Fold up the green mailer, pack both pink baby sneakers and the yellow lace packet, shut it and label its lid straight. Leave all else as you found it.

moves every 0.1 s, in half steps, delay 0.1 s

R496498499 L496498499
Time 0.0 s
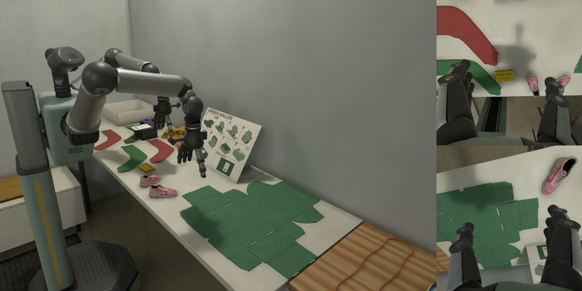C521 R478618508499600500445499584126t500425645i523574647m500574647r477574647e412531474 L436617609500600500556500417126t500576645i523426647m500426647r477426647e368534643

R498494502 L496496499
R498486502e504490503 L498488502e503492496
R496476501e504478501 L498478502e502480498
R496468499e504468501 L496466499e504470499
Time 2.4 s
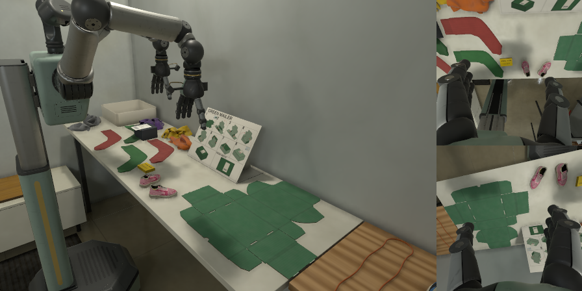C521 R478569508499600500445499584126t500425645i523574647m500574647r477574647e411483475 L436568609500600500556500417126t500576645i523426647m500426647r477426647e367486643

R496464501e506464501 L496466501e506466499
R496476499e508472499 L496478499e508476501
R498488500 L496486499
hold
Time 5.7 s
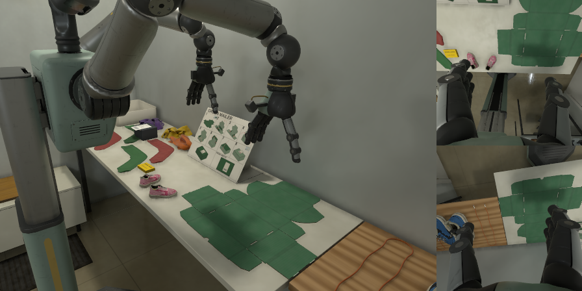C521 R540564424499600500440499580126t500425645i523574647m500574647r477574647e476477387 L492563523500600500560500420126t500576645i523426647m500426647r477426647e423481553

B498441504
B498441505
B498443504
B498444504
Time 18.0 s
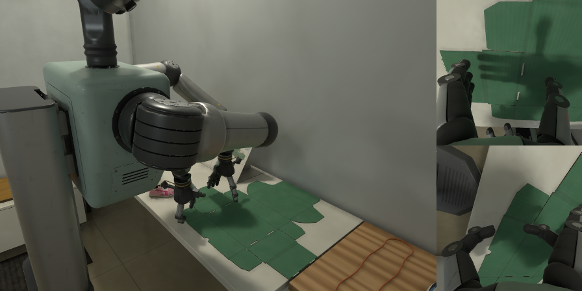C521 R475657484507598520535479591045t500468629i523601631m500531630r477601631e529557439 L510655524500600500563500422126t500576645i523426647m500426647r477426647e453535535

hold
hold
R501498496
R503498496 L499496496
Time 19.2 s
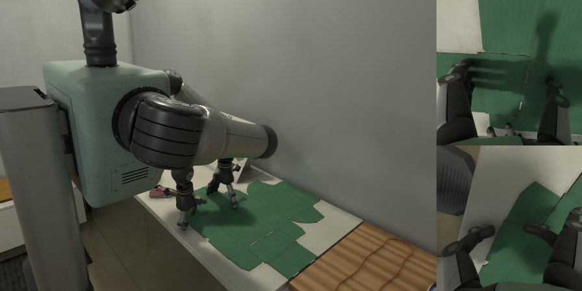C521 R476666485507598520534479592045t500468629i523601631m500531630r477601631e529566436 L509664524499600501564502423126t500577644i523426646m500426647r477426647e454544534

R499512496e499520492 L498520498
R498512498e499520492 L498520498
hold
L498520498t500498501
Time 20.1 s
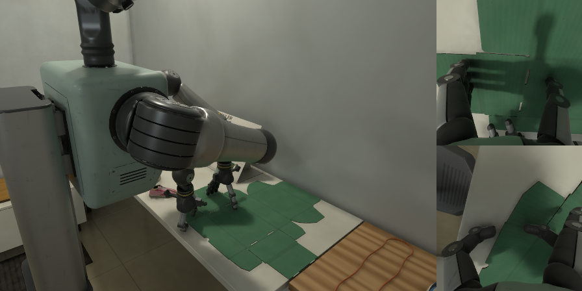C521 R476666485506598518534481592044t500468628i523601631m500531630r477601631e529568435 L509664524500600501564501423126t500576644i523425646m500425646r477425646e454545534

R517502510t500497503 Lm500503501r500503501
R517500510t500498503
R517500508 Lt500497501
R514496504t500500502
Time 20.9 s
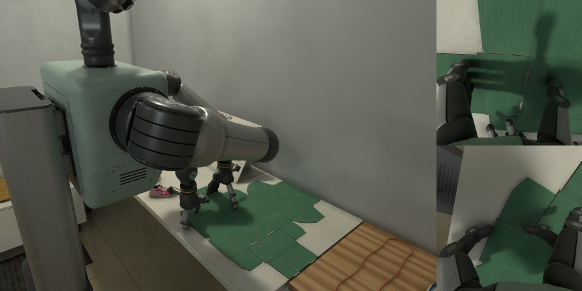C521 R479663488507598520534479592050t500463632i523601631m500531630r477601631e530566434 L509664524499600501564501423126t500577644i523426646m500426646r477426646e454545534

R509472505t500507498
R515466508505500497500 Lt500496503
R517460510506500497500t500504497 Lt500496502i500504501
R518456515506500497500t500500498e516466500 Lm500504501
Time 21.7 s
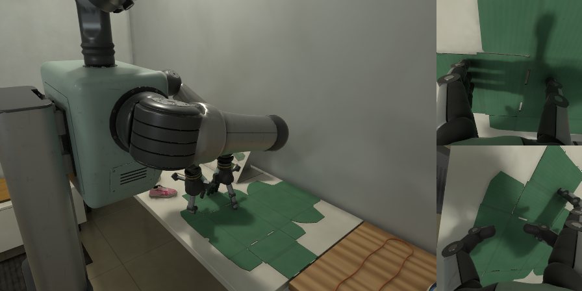C521 R486649493510595528534470589044t500468629i523601631m500531630r477601631e536556433 L509664524499600501564501423126t500576645i523426646m500426646r477426647e454544534

hold
Li500504502r500504501
hold
Lt500494502
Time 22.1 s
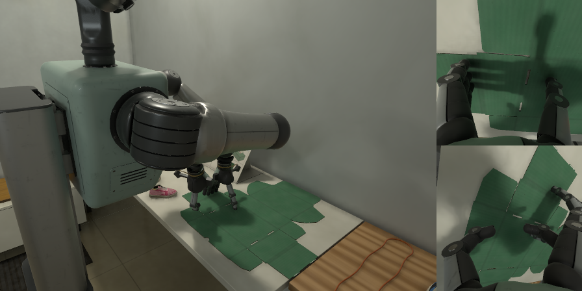C521 R487648494511595529533469589044t500468629i523601631m500531630r477601631e536556433 L509664524500600501564501423126t500576645i523425647m500426646r477426646e454544534

R502500498
hold
R504502499 Lm500504502
Li500505502
Lt500493503
Lm500505502
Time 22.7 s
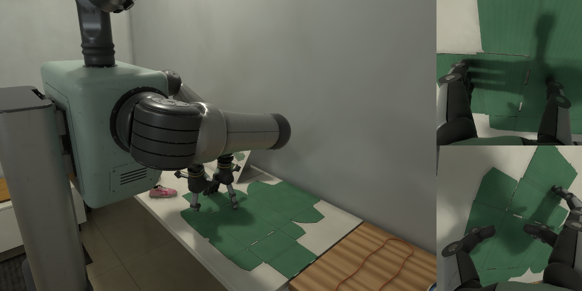C521 R487648494511595529533469589044t500468629i523601631m500531630r477601631e536556433 L509664524500600501564501423126t500576644i523425647m500425647r477426646e454544534

hold
R485514488496500501500
R460540466487500506500 Lr500505502
R449552457483500508500 Lt500492503i500506501
R456546464485500506500
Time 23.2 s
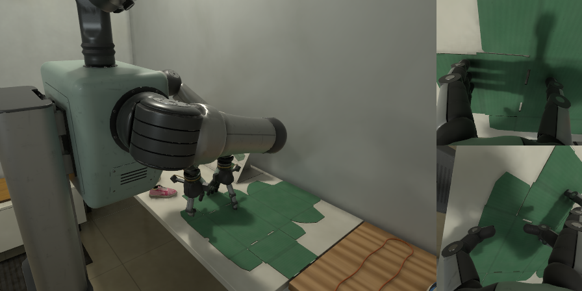C521 R480656488508597521534478591044t500468629i523601631m500531630r477601631e532562434 L509664524500600501564501423126t500577644i523426647m500426647r477426646e454544534

R473528478490500503500e481516509
R489512488e491502507 Lt500492504i500505502
Lm500505501
R502498500500500502500 Lt500491504
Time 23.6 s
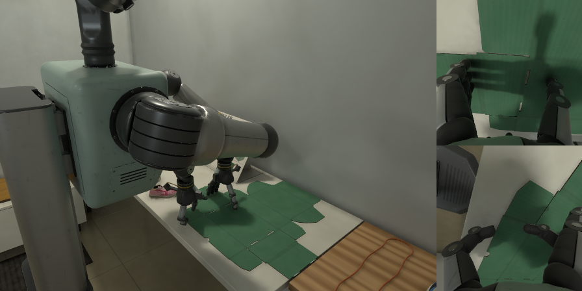C521 R477659485507598516534482592044t500468629i523601631m500531630r477601631e529564436 L509664524499600501564501423126t500577645i523427646m500426647r477426646e454544534

Lm500505501r500505502
Lm500505502
hold
R502504498
R502530498
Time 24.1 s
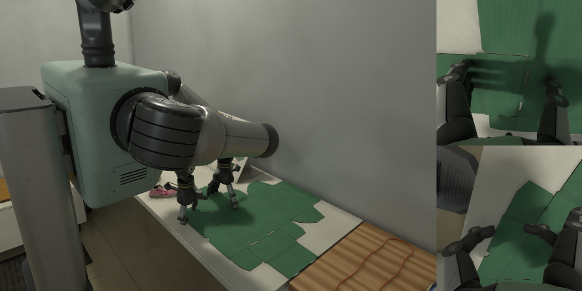C521 R477659485506598516535483592044t500468629i523601631m500531630r477601631e530564436 L509664524500600501564501423126t500576645i523426646m500426646r477426646e454544534

R503554496
R502544498 Li500505503r500505503
R502518500
R502510500 Lr500506503
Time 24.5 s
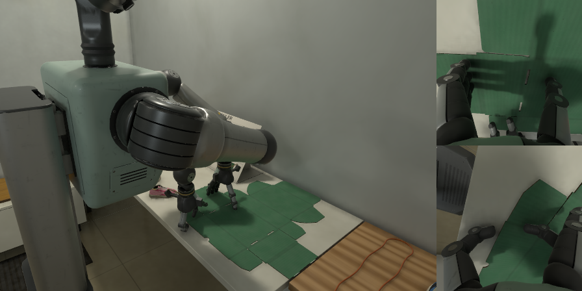C521 R477667485506599516535483592044t500468627i523601631m500531630r477601631e529568435 L509664524500600501564501423126t500576645i523426647m500426646r477425647e454544534

Li500505502
R502508500502500498500t500498503 Lm500505502
Rt500498504
R504508503
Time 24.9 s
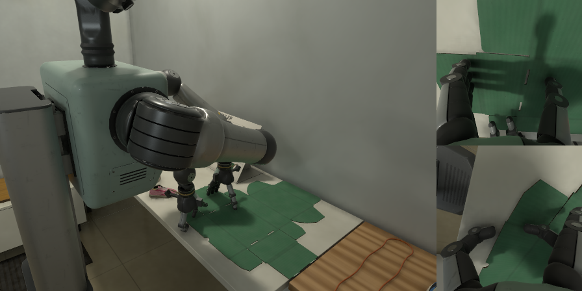C521 R477667485506599515534484592044t500469627i523601631m500531630r477601631e528568435 L509664524500600501564501423126t500576645i523426647m500426647r477425647e454544533

R507508505t500498504 Lr500506502
R513506510t500498504
R518504513t500498504 Li500505501m500505502r500506501
R518504513t500499504
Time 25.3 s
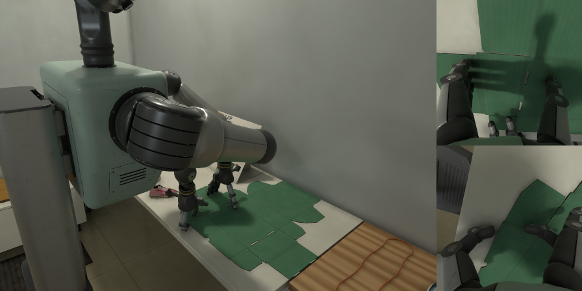C521 R478666486505599515534484592045t500467628i523601631m500531630r477601631e529568435 L509664524500600501564501423126t500576645i523426647m500426647r477426647e454545533

R519504511
R517504510 Lm500504502r500506502
R515500506
R514494504t500504501e506488501 Lt500491503i500504502
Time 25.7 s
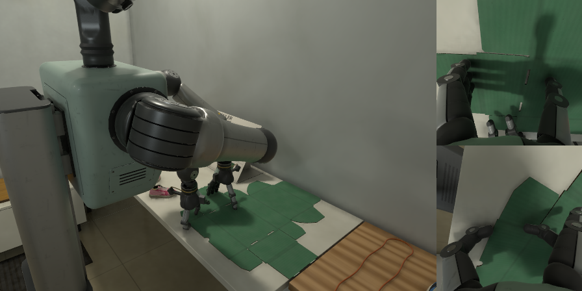C521 R479665488505599515535484592050t500463631i523601631m500531630r477601631e529567435 L509664524500600501564501423126t500576645i523426646m500426647r477426646e454545533

R514484502505498497500t500505500
R514472504506498497500t500507499
R515464506508500497500t500508497
R521460511509500495500t500510496
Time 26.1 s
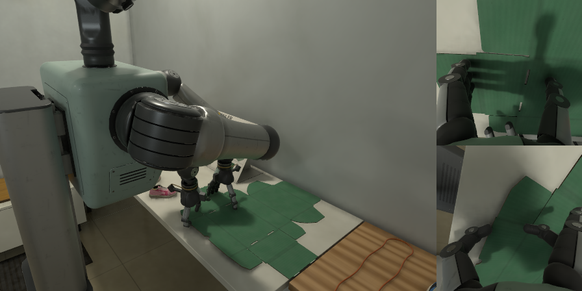C521 R480661488506598519535480592051t500462633i523601631m500531630r477601631e531564434 L509664524500600501564501423126t500576645i523426647m500426647r477427646e454545533

R528454518509498495500t500511495
R535450523509500495500t500512495 Lr500505502
R541460528507500495500t500514494
R542472530507498495500t500515495
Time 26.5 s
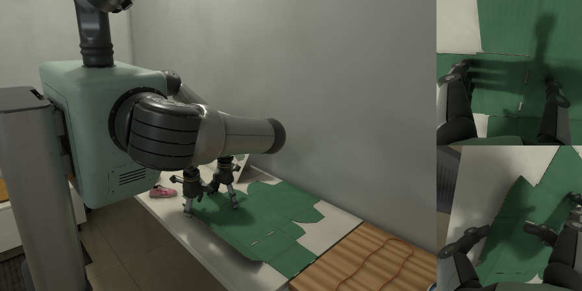C521 R484651491508597523534475591050t500463630i523601630m500531630r477601630e534558434 L509664524500600502564501423126t500576645i523426647m500426647r477426646e454545533

R533488525t500514496e510480497
R520500515505500497500t500512499
hold
R502504502t500499502 Lt500492503m500505501
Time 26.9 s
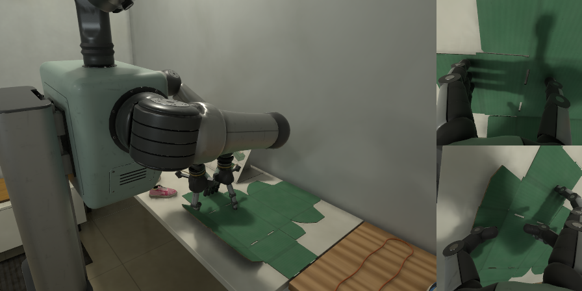C521 R488649494510596525534473590037t500475626i523601630m500531630r477601630e536556434 L509664524499600501563501423126t500576645i523426647m500426647r477426646e454544533

R497498495t500494502
R476492481498500502500t500493502 Li500505501
R460492466494500503500t500494501 Lr500504502
R468512455
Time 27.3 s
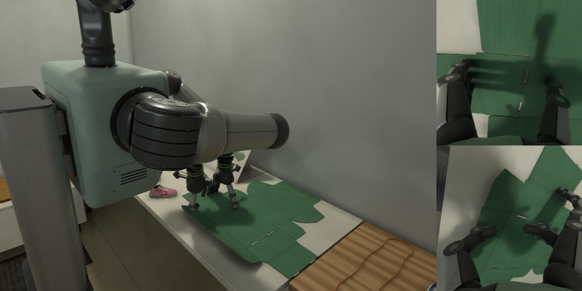C521 R483648490509597524534475591043t500470628i523601630m500531630r477601630e534556435 L509664524500600501564501423126t500576645i523426646m500426646r477426646e454544534

R487534448498500502500 Lm500504502
R500548443
R504554444 Li500504502
R514548454e516522474
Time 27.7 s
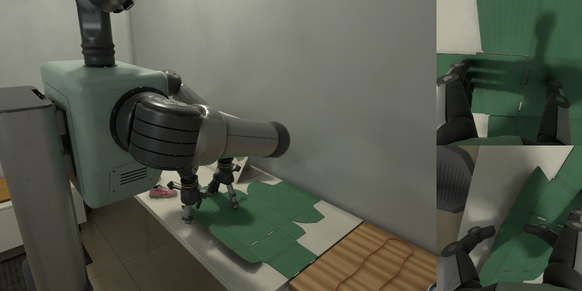C521 R482658479508597523534476591045t500468628i523601630m500531630r477601630e537564430 L509664524499600501564501423126t500576645i523426646m500426646r477426647e454544534

R523536465 Lt500492504
R530532470
R532530474500500500500 Li500504502
R542514490 Lr500504502
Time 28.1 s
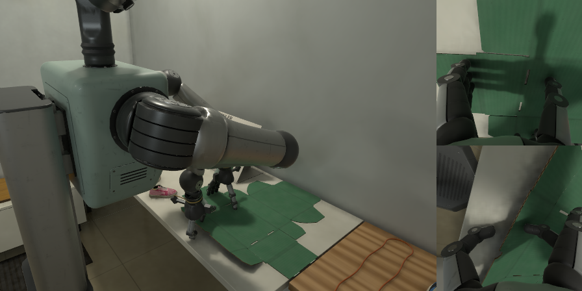C521 R487665472508597523534476591045t500468628i523601630m500531630r477601630e541566423 L509664524500600501564501423126t500575645i523426647m500426647r477426647e454544534

R550496507m500499500 Lt500492503
R553488509
R553482499
R554468487496500501500e534462470
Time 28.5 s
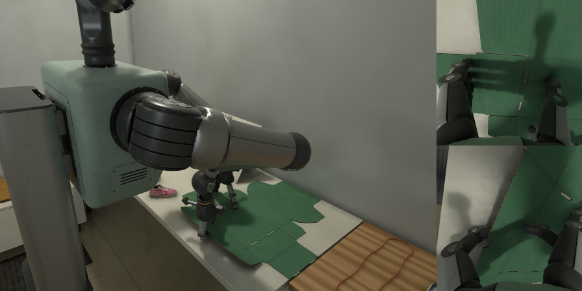C521 R498663472508597523534476591045t500468628i523601630m500530630r477601630e548563417 L509664524500600501564501423126t500575645i523426647m500426647r477426647e454544534

R557456480492500503500e534452470
R556454487487500504500
R559458500485500506500t500501500 Lt500493502
R565464513489500505500
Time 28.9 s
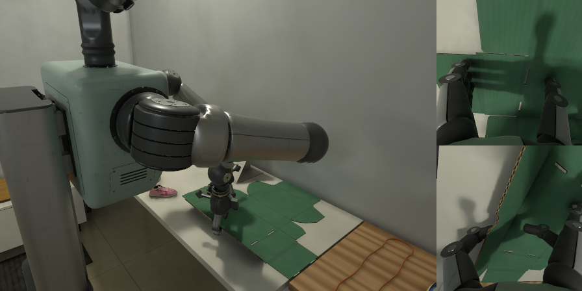C521 R510654469505599515534484593046t500466629i523601630m500530630r477601630e554553411 L509664524500600501564501423126t500575645i523426647m500426647r477426647e454544534

R569476524 Lr500505501
R568494535t500503499
R563510545e497496508
R556526546500500498500t500504499e489504519 Lr500504501
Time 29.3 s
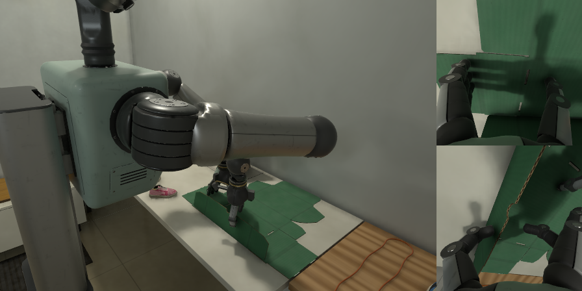C521 R523652476504599513535487593047t500466630i523601630m500530630r477601630e555550410 L509664524500600501564501423126t500576645i523426647m500426647r477426646e454544534

R545530538 Lt500493503
R496506501t500504499
R453476463 Li500504501
R425482439t500505499e508498485
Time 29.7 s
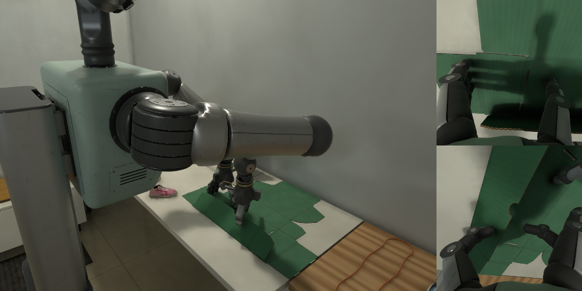C521 R523653476505599513535486593044t500468628i523601630m500530630r477601630e555551410 L509664524500600501564501423126t500576645i523426647m500426647r477426646e454544534

R424490437t500503500e505502491 Lr500504502
R455462464t500501500e507482495
R489430492t500499501e508454499
R503446505t500498501e506464499 Lr500504502
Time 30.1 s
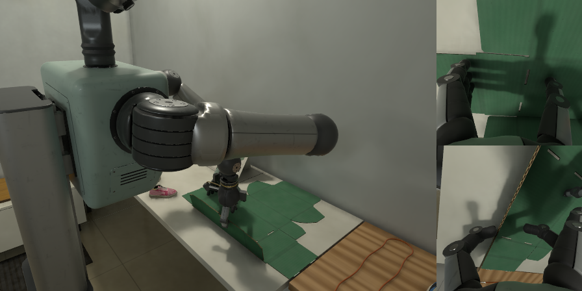C521 R514644468506599513534485593042t500470628i523601630m500530630r477601630e556546409 L509664524500600501564501423126t500576645i523426646m500426647r477426647e454544534

R502480502
R500498500t500498500
hold
hold
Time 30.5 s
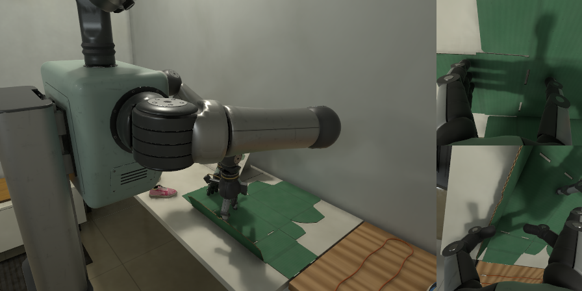C521 R514642468505599513535486593045t500468629i523601630m500530630r477601630e556545409 L509664524499600501564501423126t500576645i523426646m500426647r477426647e454544534

hold
R498500502
hold
R500500502 Li500503502
Lr500504501
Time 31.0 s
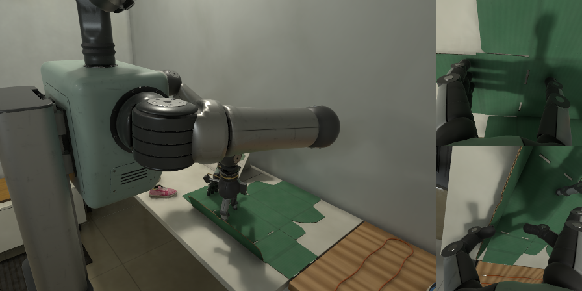C521 R513642468505599513534486593045t500468629i523601630m500530630r477601630e556545410 L509664524499600501564501423126t500576645i523426647m500426647r477426647e454544534

hold
R500500500
R502500486500480500500 Lt500493503
R503500460500446500500
R506500444500428498500 Li500504501
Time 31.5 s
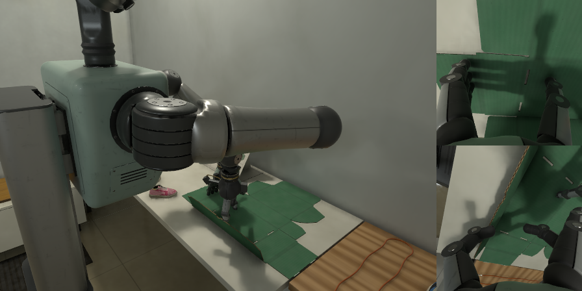C521 R514642465503599514516486598045t500468629i523601630m500530630r477601630e558544405 L509664524500600501564501423126t500576645i523426647m500426647r477426646e454544533

R508500445500428498500e524484445
R507500450500432498500e517484452 Lr500503502
R504500452500434498500e515490452
R504500452500436498500e515488452
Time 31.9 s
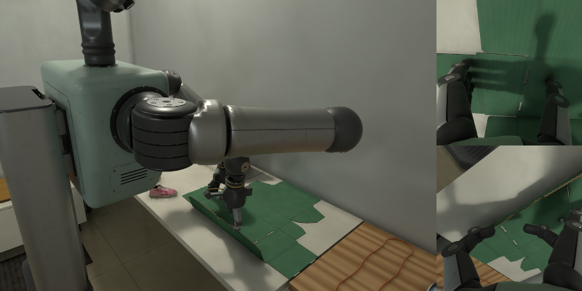C521 R515642453498599514465486592045t500468629i523601630m500530630r477601630e562541394 L509664524500600501564501423126t500576645i523426647m500426647r477426647e454544534

R506498452500434498500
R506498452500434498500 Lt500493503
R504500452500434498500
R504510456498442498500 Lr500504501
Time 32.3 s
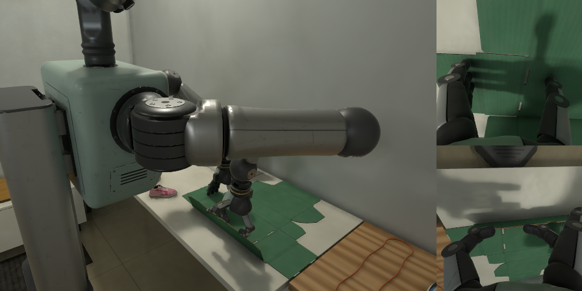C521 R516641442492599512424486564045t500468629i523601630m500530630r477601630e565539383 L509664524500600501564501423126t500575645i523426647m500426647r477426647e454544534

R502526468498456498500
R500556484500476498500
R500590498500498500500e492556513
R507590509500508500500
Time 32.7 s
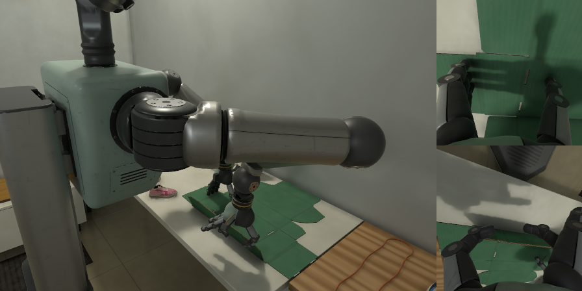C521 R516653438491599510413487548045t500468629i523601630m500530630r477601630e565546382 L509664524500600501564501423126t500575645i523426647m500426647r477426647e454544534

R524562515500506500500
R545522524500500500500
R562492537502490498500 Lr500503501
R559476540503470496500
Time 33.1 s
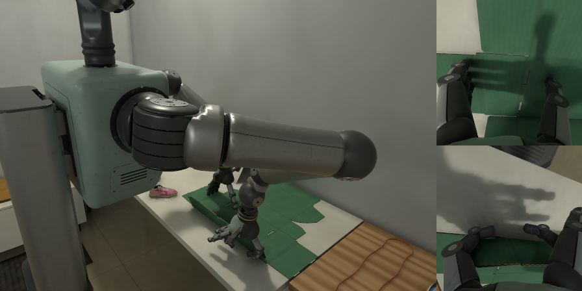C521 R525660443491599511413487547045t500468629i523601630m500530630r477601630e564549383 L509664524500600501564501423126t500575645i523426647m500426647r477426647e454544534

R536476529505446495500e502464518 Lt500494503
R513482522507432493500
R500488514505430491500
R496492512505430491500
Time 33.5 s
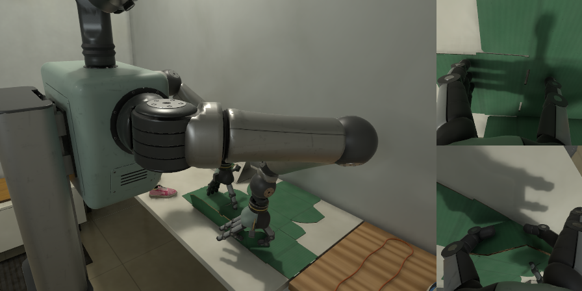C521 R529657448491599511400491503045t500468629i523601630m500530630r477601630e564542387 L509664524500600501564501423126t500575645i523426647m500426647r477426646e454544534

R496492514507432493500
R487490520505442495500e494480531 Lt500494502
R473488533503456494500
R462486543500492498500
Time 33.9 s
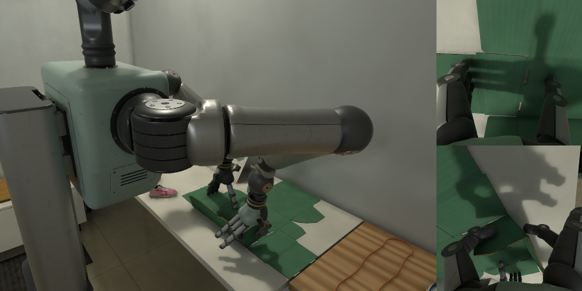C521 R526655453491599511408496460045t500467629i523601630m500530630r477601630e563539394 L509664524500600501564501423126t500575645i523426646m500426647r477426646e453544534

R456490542495546505500t500501500
R455498536493578509500 Lt500494502
R460504529495578509500e486530530
R464508525495574507500e486528528
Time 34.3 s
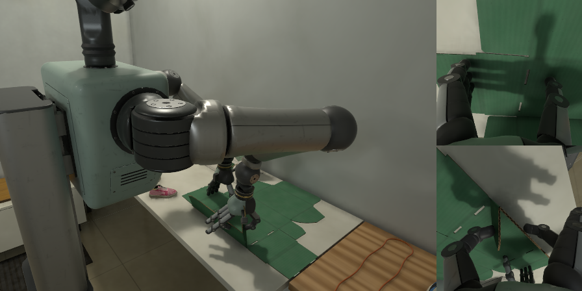C521 R517654460491599511401491505045t500467629i523601630m500531631r477601630e560544401 L509664524500600501564501423126t500576645i523426646m500426647r477426646e454544534

R467510520493574509500e487532522
R485506506497538506500i500501499m500497499r500501499
R522494487503464496500t500502500i500499501m500494498r500499501
R542490473507420491500t500503500i500495505m500492498r500495505
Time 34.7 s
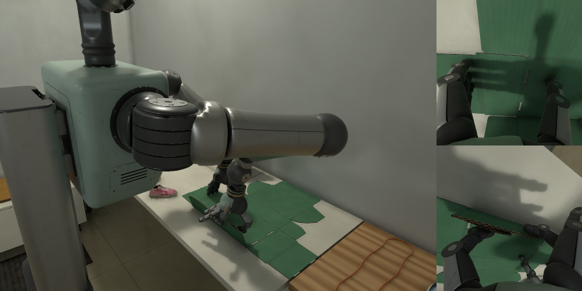C521 R515654462491599510403489522044t500468629i523601631m500529630r477601631e559546402 L509664524500600501564501423126t500576645i523426646m500426647r477426646e454544534

R542494471507418491500t500501500i500493506m500496499r500493506
R541500467507422491500t500503499m500496500e512470471
R546504462507426493500e513474461 Lr500503502
R544504460503456496500i500500499m500498500r500500499e515498448
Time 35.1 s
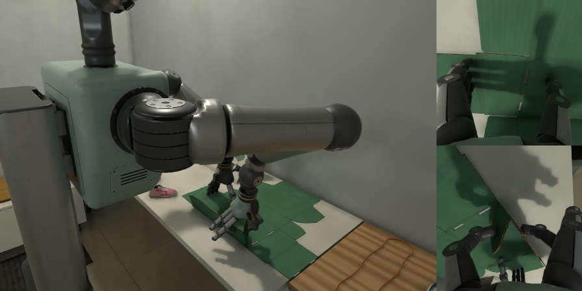C521 R524654454491599511407496463037t500470629i523595636m500525630r477595636e562539395 L509664524500600501564501423126t500576645i523426646m500426647r477426646e454544534

R535500462498508500500i500502498m500499500r500502498e514516443 Li500503502
R520466472497532504500t500499501i500506495m500504501r500506495e511494451
R501408494497526504500t500497501i500508493m500507501r500508493e506450471 Lr500504501e509514491
R516408516497528504500 Lt500494503
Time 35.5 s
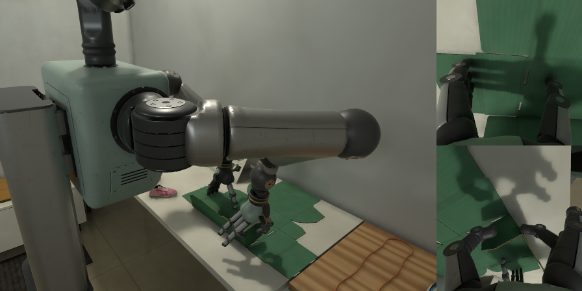C521 R529645449491599511404494473040t500470629i523599632m500528631r477599632e565536384 L509664524499600501564501423126t500575645i523426647m500426647r477426647e454544534

R562460535499550506500
R597504545501564510500m500501500 Li500504501
R603516544501566510500
R599512542501566510500m500499500e501516508
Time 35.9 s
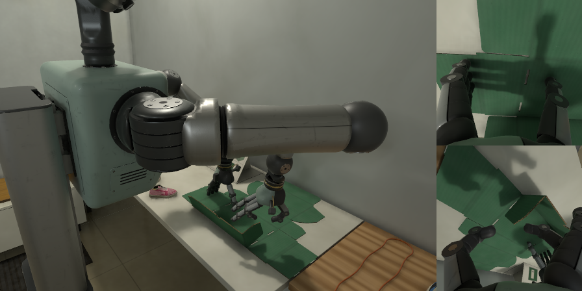C521 R546641457490598515402488515045t500468629i523602629m500531631r477602629e565537382 L509664524500600501564501423126t500576645i523426647m500426647r477426647e454544534

R593506541501564508500
R593504541501562506500
R591504541501562508500
R584512536501558508500
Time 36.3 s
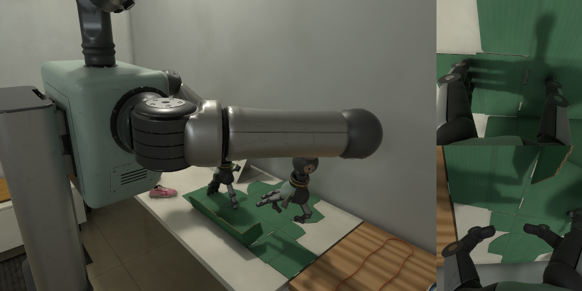C521 R567643466491598520421481559045t500468629i523602629m500531631r477602629e564540385 L509664524500600501564501423126t500576645i523426647m500426647r477426647e454544534

R572524532501550506500
R544554520500530502500
R509590509500508498500e485550534
R488600502500496498500e484552530 Lt500494502m500503502
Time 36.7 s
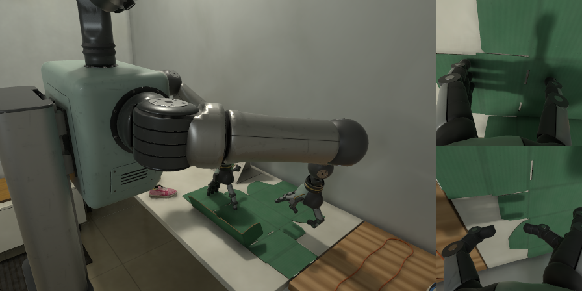C521 R577654471493597521439479576045t500468629i523602629m500530631r477602629e562549393 L509664524500600501564501423126t500576645i523426647m500426647r477426647e454544534

R483582506500494498500 Li500503501r500503501
R489552507
R494526501 Lm500504501
R498510498
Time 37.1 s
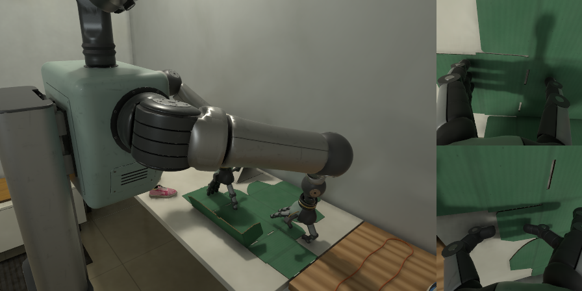C521 R575666472494598521437480575044t500469628i523602629m500530631r477602629e560556396 L509664524500600501564501423126t500576645i523426646m500426647r477426646e454544534

hold
Rt500498502
hold
hold
R493506507t500497503
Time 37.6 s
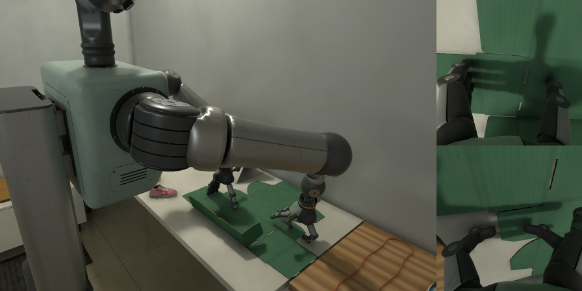C521 R575666472494598521437480575043t500469628i523602629m500530631r477602629e559556397 L509664524500600501564501423126t500576645i523426646m500426647r477426646e454544534

R486504514
R483502520t500497503
R485502518 Lr500504502
R490496513 Lt500494503
